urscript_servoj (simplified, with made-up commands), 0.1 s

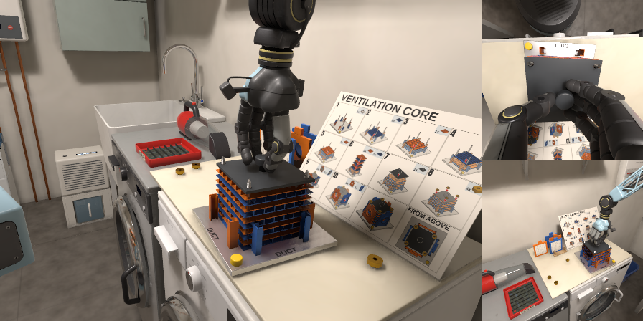R joints 54 23 40 119 -14 42 -72, 576 -171 185, 4 8 -100, 42 91 9, 29, tips 0 -24 176, 30 15 176, 0 29 180, -30 14 176. Torso joints 528. Base. Camera 92 -519 402, 71 60 -36, 65 -76 3
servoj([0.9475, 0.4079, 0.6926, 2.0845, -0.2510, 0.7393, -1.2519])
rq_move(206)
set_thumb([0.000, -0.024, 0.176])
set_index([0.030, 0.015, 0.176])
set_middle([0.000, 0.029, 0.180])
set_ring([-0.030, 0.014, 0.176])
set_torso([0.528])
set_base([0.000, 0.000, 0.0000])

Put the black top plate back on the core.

servoj([0.9477, 0.4065, 0.6928, 2.0857, -0.2505, 0.7376, -1.2523])
rq_move(239)
set_thumb([0.000, -0.018, 0.175])
set_middle([0.000, 0.019, 0.177])
set_ring([-0.030, 0.014, 0.177])
set_base([0.000, 0.000, 0.0003])
